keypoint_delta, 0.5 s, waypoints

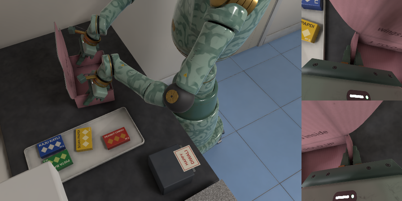R -317 843 830, -55 82 -15, -28 -1 96, 8. L -253 847 614, -56 81 -16, -28 -1 96, 9. Base. Camera 880, 0 81 59, 100 0 0

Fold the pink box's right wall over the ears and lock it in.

R499502499505500485497500514 L500504499498497496496497505 B500500500
